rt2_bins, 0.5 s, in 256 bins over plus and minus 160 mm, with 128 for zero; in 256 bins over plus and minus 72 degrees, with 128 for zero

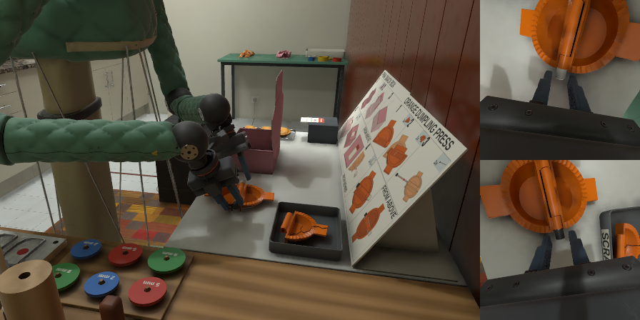R 423 -447 36, 44 26 -86, 90 -15 41, 30. L 449 -301 32, 36 -25 -90, -90 15 -40, 28. Camera 434 -1220 472, 1 92 -39, 100 -1 0

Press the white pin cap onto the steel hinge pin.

0 92 106 182 128 128 128 186 100 151 182 128 128 128 191
